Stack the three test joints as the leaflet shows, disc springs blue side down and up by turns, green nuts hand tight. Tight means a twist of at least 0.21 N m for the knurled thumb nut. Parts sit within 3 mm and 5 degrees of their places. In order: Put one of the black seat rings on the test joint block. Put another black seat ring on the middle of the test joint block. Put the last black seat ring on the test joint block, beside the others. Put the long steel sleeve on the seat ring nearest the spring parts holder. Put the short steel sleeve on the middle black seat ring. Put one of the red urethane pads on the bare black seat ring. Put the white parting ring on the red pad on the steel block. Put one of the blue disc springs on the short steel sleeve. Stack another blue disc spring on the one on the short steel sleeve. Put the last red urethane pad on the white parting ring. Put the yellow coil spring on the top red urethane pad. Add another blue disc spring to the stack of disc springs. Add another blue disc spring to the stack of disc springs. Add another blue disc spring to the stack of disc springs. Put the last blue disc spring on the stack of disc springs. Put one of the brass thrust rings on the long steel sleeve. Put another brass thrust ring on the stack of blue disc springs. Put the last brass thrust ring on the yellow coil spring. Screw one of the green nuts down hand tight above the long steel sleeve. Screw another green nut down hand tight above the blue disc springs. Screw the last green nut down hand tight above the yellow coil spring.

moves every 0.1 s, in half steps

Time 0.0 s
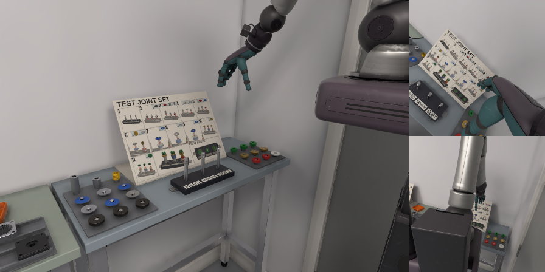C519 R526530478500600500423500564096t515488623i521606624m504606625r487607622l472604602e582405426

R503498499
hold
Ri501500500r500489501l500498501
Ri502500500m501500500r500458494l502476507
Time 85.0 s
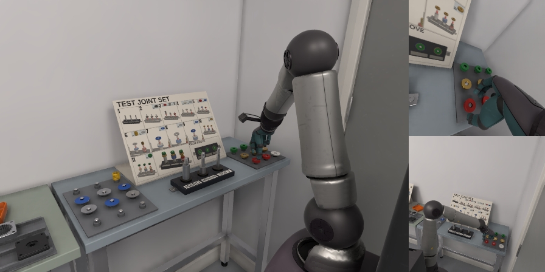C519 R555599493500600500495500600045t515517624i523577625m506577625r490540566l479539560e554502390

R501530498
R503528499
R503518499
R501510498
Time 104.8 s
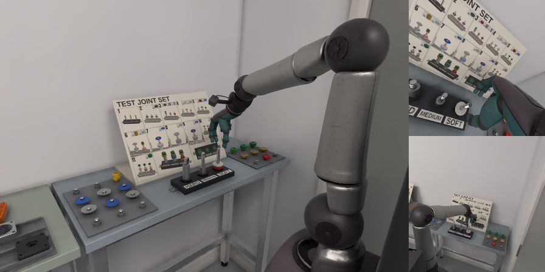C519 R515579471500600500451500587049t515515624i524579625m506579625r490540566l479539559e567498373

hold
hold
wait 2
Rt500497501i499504501m500496498
Rt500489501i497513501m499479488
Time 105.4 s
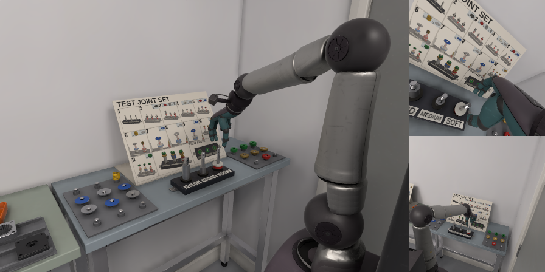C519 R515578471500600500451500587049t515515625i524579625m506579625r490540566l479539559e567498373

Rt501480500i495518500m499467469
Rt500478498i494521498m500472460
Rt500484497i494515497m501486467
Rt500492498m501497483
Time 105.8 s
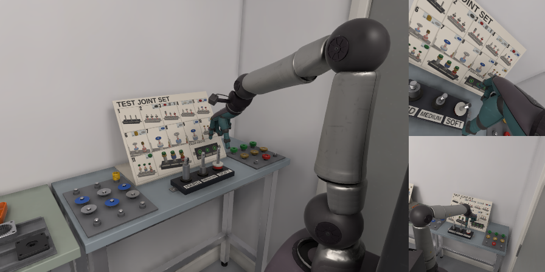C519 R515578471500600500451500587066t515493624i518602625m505544588r490540566l479539559e567498373

Rm500498493
Rm500500495
R501498498t500510502i500495502
R494490494t500516501i500488502
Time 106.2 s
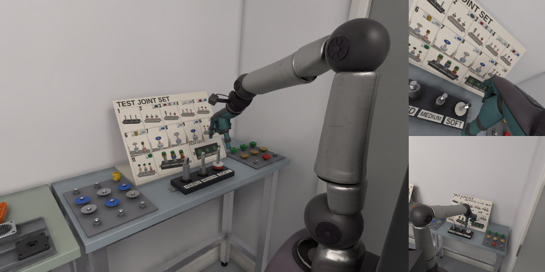C519 R515578471500600500451500587071t515488623i515606624m506543575r490540566l479539559e567498373

R482482487t500515499
R459480472t500510494i500488496
R438484456500498500500t500510488i500490491
R415490439497490501500t501510485i501487483
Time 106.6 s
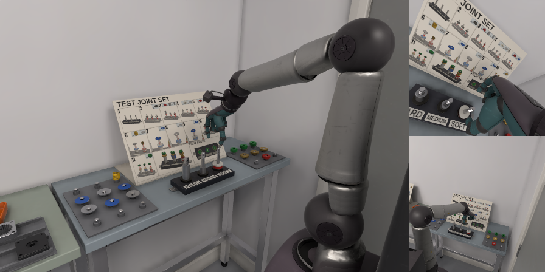C519 R511576469500600500450500587045t515507621i515589624m506543574r490540566l479539559e568498372

R403492429495480504500t500505491i501491486
R394496424491472506500t500504493i500497492
R394498424490464508500t500501499i500501501
R395498426490460508500t500504498i500498501m500500498r500501498l500500499
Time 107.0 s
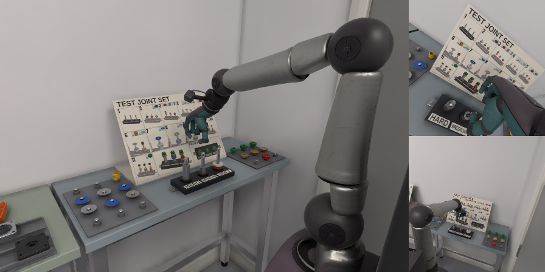C519 R492575455497600496439502579031t516516608i516579609m506543574r490540566l479539559e567498372

R398498429489458510500t500500501i500498499m500501500r500501500l501500500
R403498432489458510500t500503500i501496497m500500498r500500499l501500499
R405500433487458509500t500503500i501496498m500500497r500500497l501500497
R406502436487458509500t500500499i500501500m500500501r500500501l500500501e449508517
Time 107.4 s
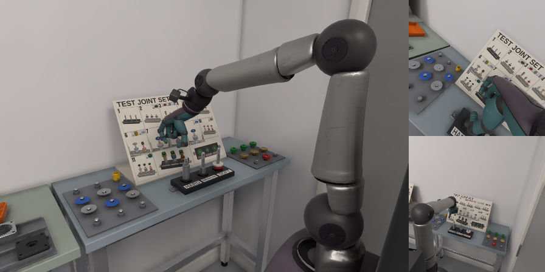C519 R474575443495599489421503561026t516518608i516575607m506543572r490540564l479539558e561499375

R404508435486458510500
R404524435488458511500r500500502l500500502
R409544435488460511500r500500501
R421572445489464510500
